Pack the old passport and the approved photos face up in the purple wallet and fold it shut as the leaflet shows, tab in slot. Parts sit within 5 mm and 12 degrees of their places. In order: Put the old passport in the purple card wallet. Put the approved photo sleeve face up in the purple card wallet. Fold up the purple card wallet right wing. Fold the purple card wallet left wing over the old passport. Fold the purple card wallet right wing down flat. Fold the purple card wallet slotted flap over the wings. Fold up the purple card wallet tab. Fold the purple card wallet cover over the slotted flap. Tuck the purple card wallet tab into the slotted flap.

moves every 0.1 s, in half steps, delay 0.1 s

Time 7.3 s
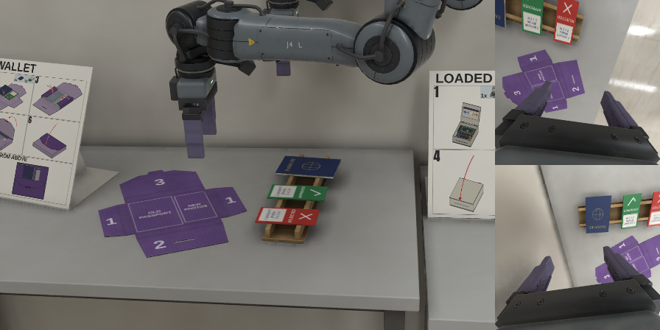C525 R513640673500600500484500401094e598592643 L472646587500600500484500401094e548589538

hold
B503502497
B512508490
B525516480
B536523471
B544527464
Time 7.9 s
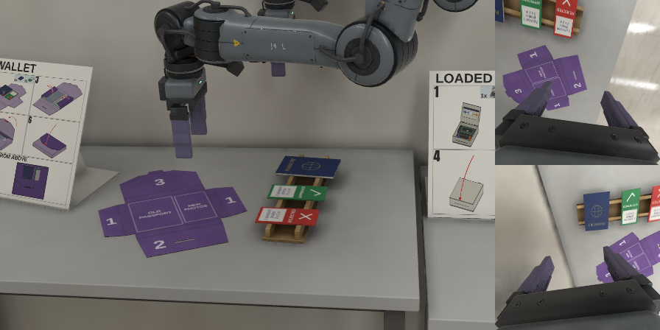C525 R509640673500600500480500402094e594592640 L464646588500600500480500402094e541589537

B549530460
B550531459
B548530461
B543527465
B535521471
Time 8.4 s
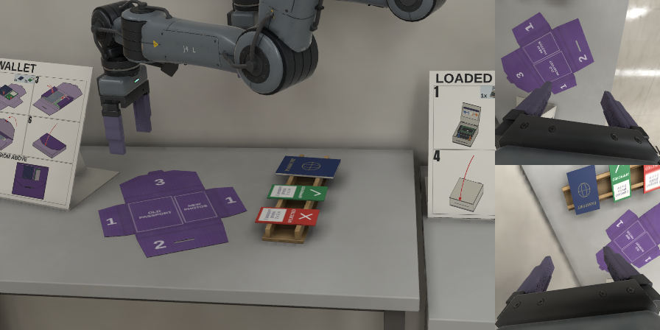C525 R493640673500600500465500406094e573592627 L436646596500600500465500406094e505589534

B524515480
B511508490
hold
hold
hold
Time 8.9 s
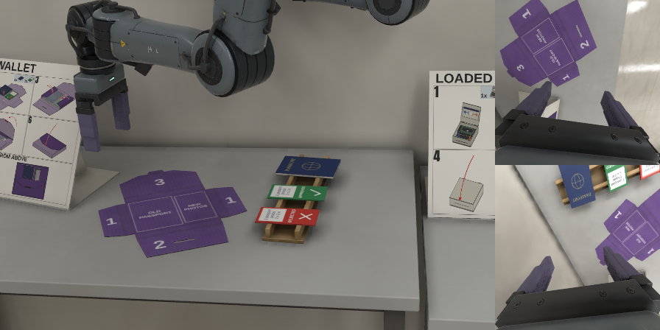C525 R488640673500600500460500408094e564592623 L427646599500600500460500408094e490589534

hold
hold
hold
R500502500
R500508500e500508500 L500508500e500508500
R500522500e500522500 L500522500e500522500
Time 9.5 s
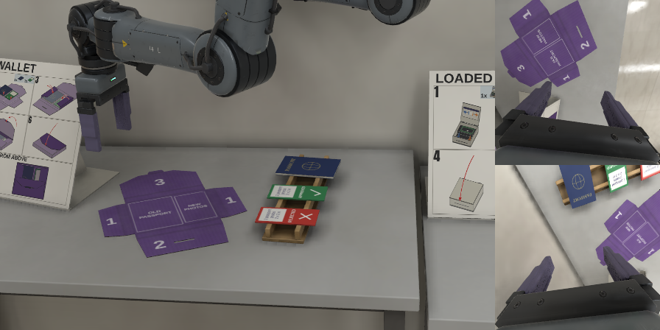C525 R489640674500600500461500408094e564592623 L428646600500600500461500408094e490589534

R500536500e500536500 L500536500e500536500
R500546500e500542500 L500548500e500542500
R500552500e500542500 L500552500e500542500
R500546500e500540500 L500546500e500540500
R500540500e500540500 L500540500e500540500
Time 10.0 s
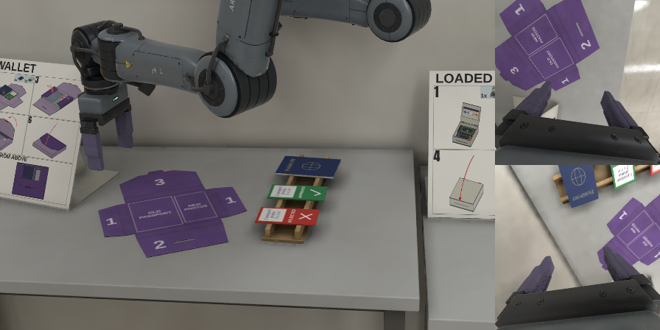C525 R489649674500600500461500408094e564601623 L428655600500600500461500408094e490598534

R500538500e500540500 L500538500e500540500
R500540500e500540500 L500540500e500540500
R501538498e500540500 L500538500e500540500
R500540500e500540500 L500538500e500540500
R500540500e500540500 L500540500e500540500
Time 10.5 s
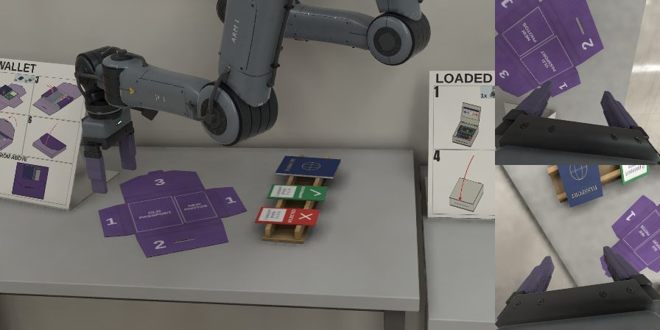C525 R489662674500600500461500408094e564612623 L428668600500600500461500408094e490610534

R500536500e500540500 L500538500e500540500
R500526500e500540500 L500528500e500540500
R500514500e500524500 Le500524500
L500502500
hold
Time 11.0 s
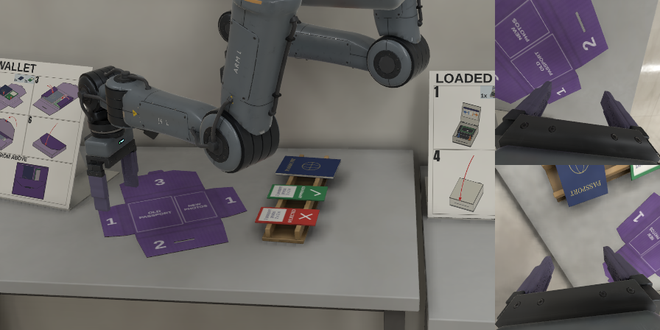C525 R489670673500600500461500408094e564622623 L428676600500600500461500408094e490620534

hold
hold
R510504493 L504502491500508500500
R524508485500498500500 L509502482500516500500
R542514471500496500500 L521502466500528500500
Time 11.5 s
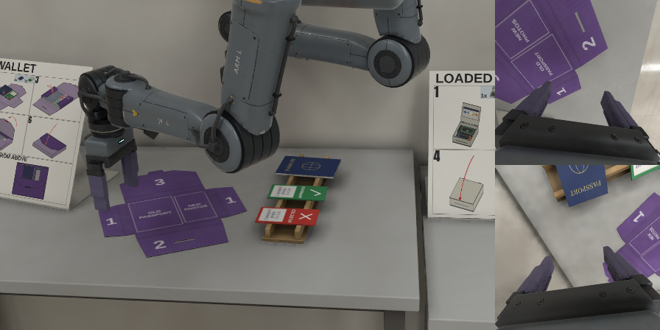C525 R489670673500600500461500408094e565622623 L428676599500600500458500409094e491620533

R554518461500494500500 L526502455500540500500
R570524450500492500500 L531504446500548500500
R579528444500490500500 L532504441500552500500
R579528444500492500500 L533504440500554500500
R574528448500492500500 L532502441500554500500
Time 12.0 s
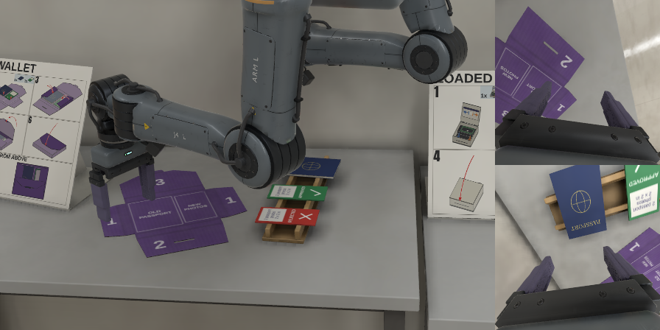C525 R506676662500600500467500406094e581616612 L435676586500600500427500432094e501622524

R561526458500494500500 L528502446498550499500
R548522466500496500500 L526504452498544499500
R531516478 L518502466500532500500e532500491
R517512488500498500500 L512502477500520500500e520500497
R505506496 L504500491e508500499
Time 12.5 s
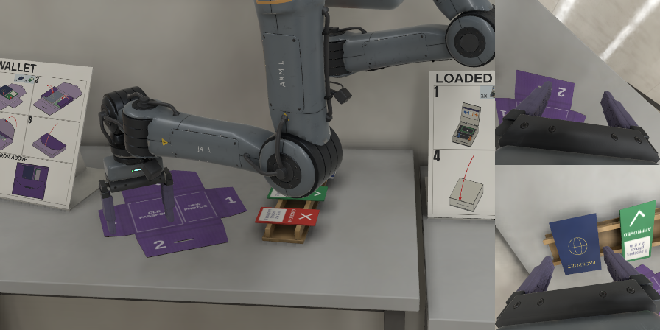C525 R521682651500600500471500404094e597607605 L443677572500600500405500469094e513622518

L501500498500502500500e502500501
R500500500
hold
hold
hold
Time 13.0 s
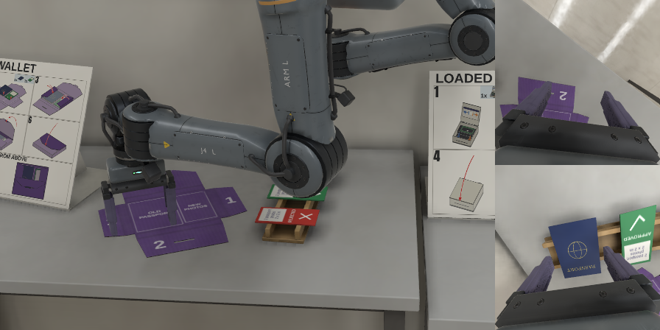C525 R522683650500600500472500404094e597607605 L443677571500600500404500473094e514622518

R500508500
R500516500
R500524500
R498526499
R498520499
R500512500
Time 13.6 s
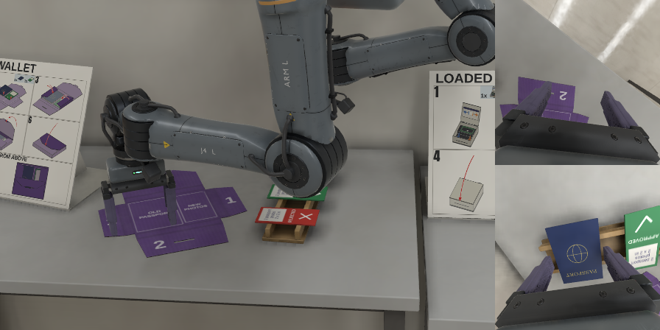C525 R522687650500600500472500404094e597608606 L443677571500600500404500473094e514622518

hold
hold
R500500500500500500491
hold
hold
hold
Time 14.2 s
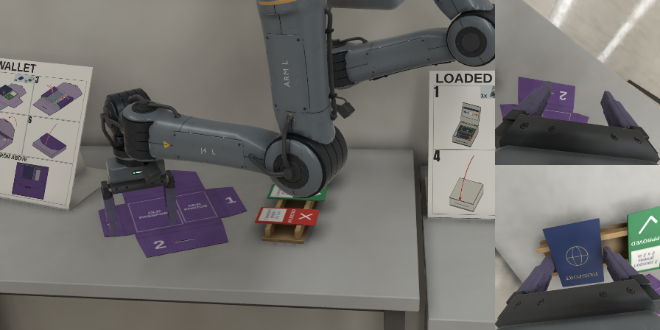C525 R522689650500600500472500404088e597608607 L443677571500600500404500473094e514622518

R500500500500500500496
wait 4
Re504500511
R500498500
R499492502
R489484494500504500500
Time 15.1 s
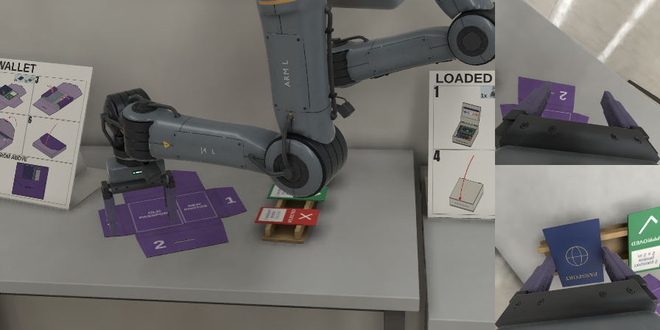C525 R522689651500600500472500404087e598608608 L443677571500600500404500473094e514622518

R477480490500508500500
R462478487500514500500
R441478478500522500500
R426482472500526500500
R416490469498530499500
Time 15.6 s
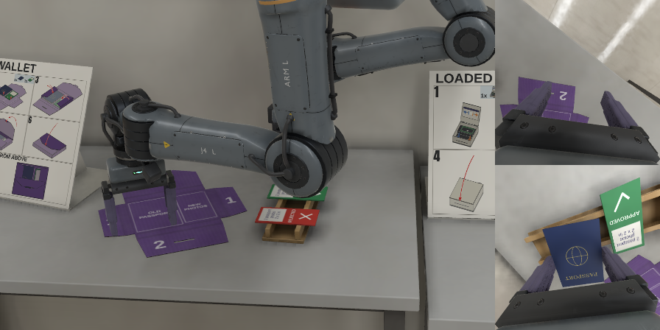C525 R513684647500600501461501408087e596610615 L444677571500600500404500473094e514622518

R410496467497534500500
R409500464499534502500
R411504466500534500500
R410504467500534500500
R408504466499534502500
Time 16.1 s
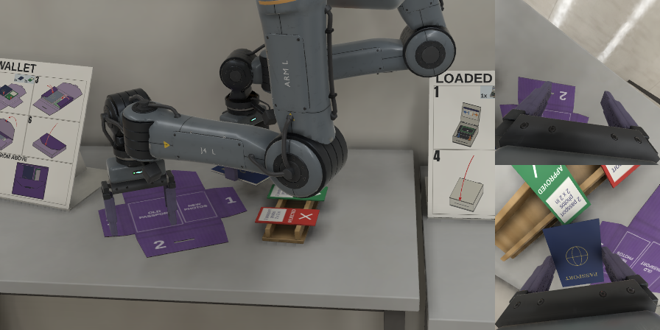C525 R487683637501600500432501427087e578619629 L444677571500600500404500473094e514622518

R409506464499536502500
R411506466500536500500
R411506466502534501500
R417508468502530501500
R424512471499526502500
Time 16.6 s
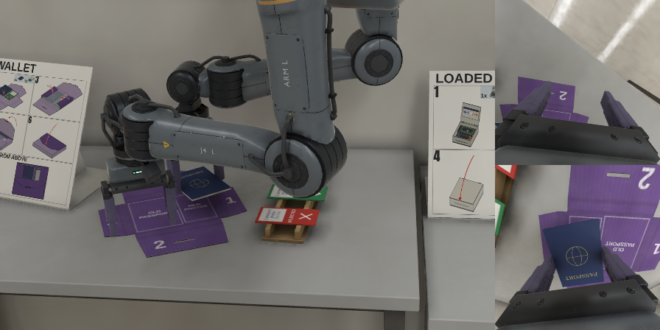C525 R462685628500600501412501453087e553623631 L443677571500600500404500473094e514622518

R432518474499522502500
R441522478500518500500
R452524481500514500500
R461522486499510502500
R471518488500506503500
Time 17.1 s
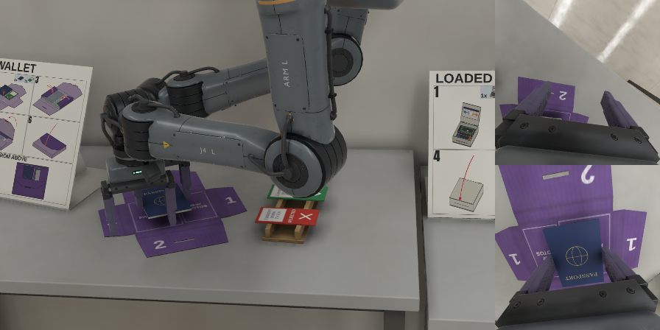C525 R445691621501600500405500470087e534620625 L443677571500600500404500473094e514622518

R480512493502504501500
R488508496500504500500
hold
hold
hold
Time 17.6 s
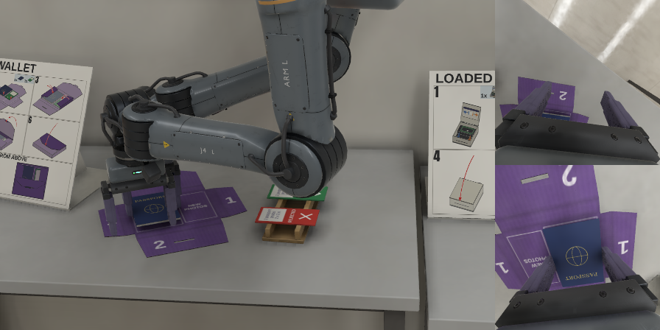C525 R441693620500600500404500474087e528618622 L443677571500600500404500473094e514622518

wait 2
R500502500
R499504502
R499506502
R499508502
R499508502e500500507
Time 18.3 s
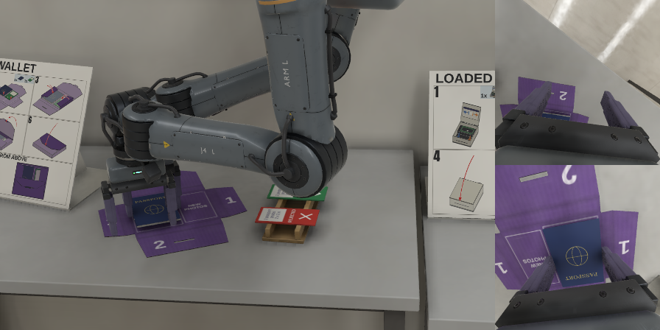C525 R441694620500600500404500473087e528618622 L443677571500600500404500473094e514622518

R500504500500500500510e503502510
R502502501500500500503
hold
hold
hold
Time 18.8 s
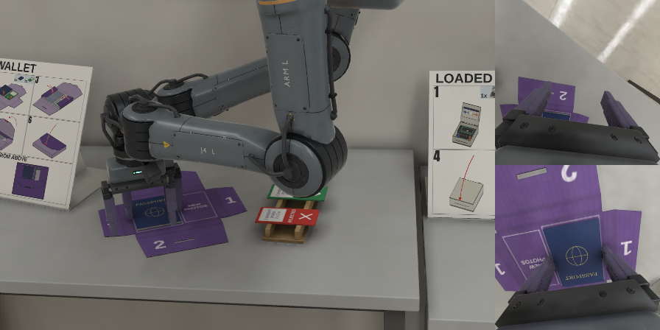C525 R441696620500600500404500473094e528618623 L443677571500600500404500473094e514622518

hold
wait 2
R500494500
R500484500
R507474500500498500500
R514464501500494500486
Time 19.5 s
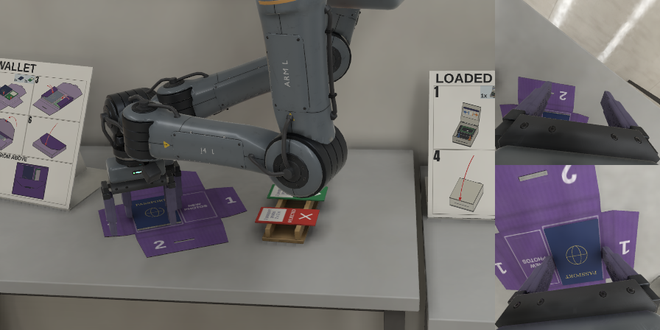C525 R441694620500600500404500473090e528618623 L443677571500600500404500473094e514622518

R530456503500486500500
R546454502501480498500
R564460501501474498500
R579468502500466500500
R589482502498460499500
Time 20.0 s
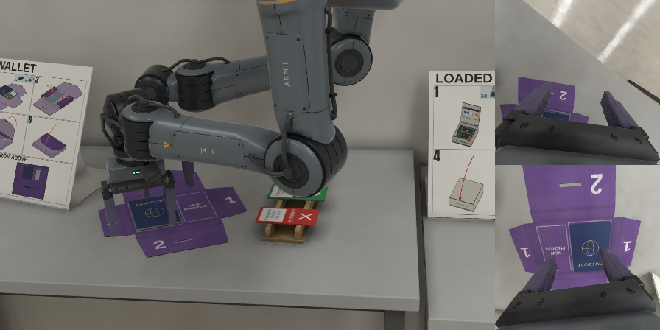C525 R451682620500600501409500459076e541621629 L443677571500600500404500473094e514622518

R594492501500458497500
R596498502501456498500
R596500502500456500500
R599500502498458499500
R597502500498458499500
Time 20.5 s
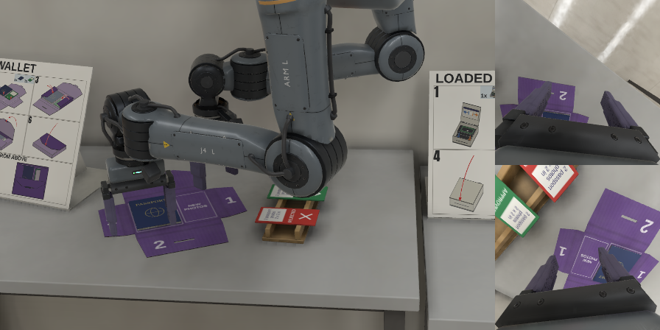C525 R474680621500600501429500429076e566622634 L443677571500600500404500473094e514622518

R594502501500458500500
R590502503501460498500
R585506504501464498500
R576508502500470500500
R562510501500478500500
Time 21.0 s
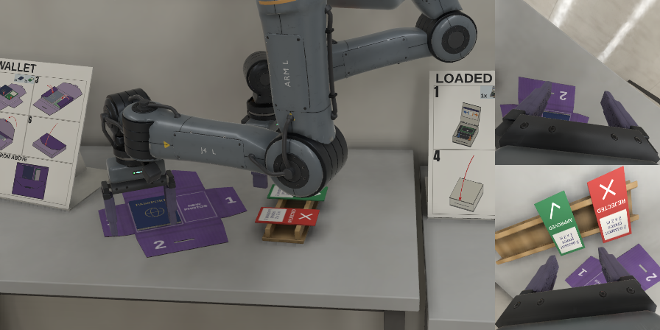C525 R502680621500600500465500406076e591614637 L443677571500600500404500473094e514622518

R546512499500484500500
R528508499500490500500
R517506500500494500500
R509504502
hold
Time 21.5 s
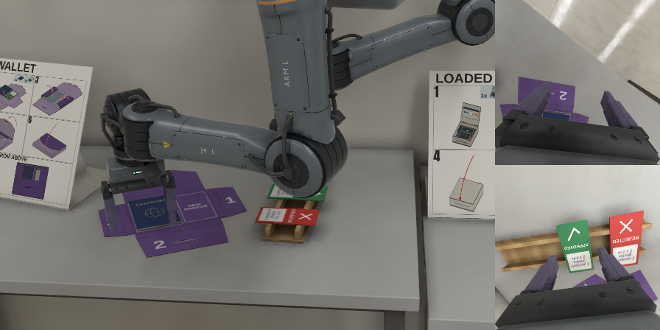C525 R514682621500600500479500402076e600609641 L443677571500600500404500473094e514622518

hold
hold
hold
R501508498
R500518497
R498524499
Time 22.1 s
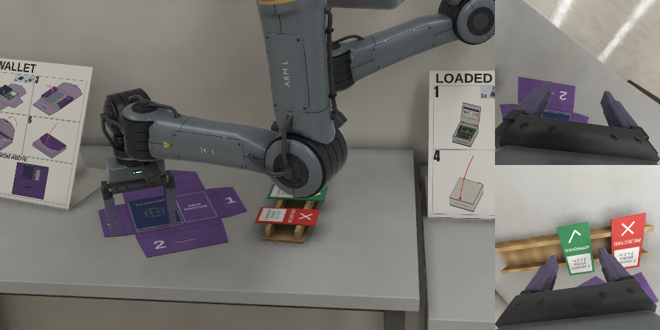C525 R514684621500600500479500402076e601608641 L443677571500600500404500473094e514622518

R498526499
R500520500
R502512501
R500506500
hold
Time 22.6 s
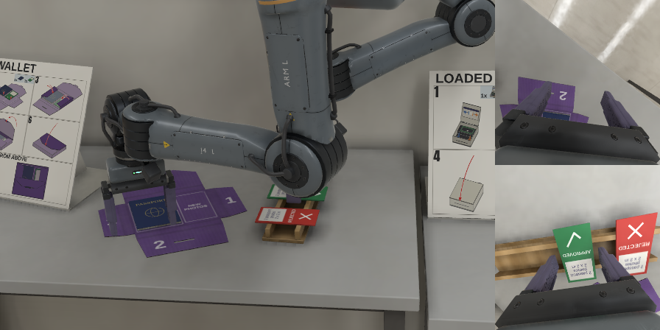C525 R514689621500600500479500402076e599609641 L443677571500600500404500473094e514622518

hold
R500500500500500500480
hold
hold
hold
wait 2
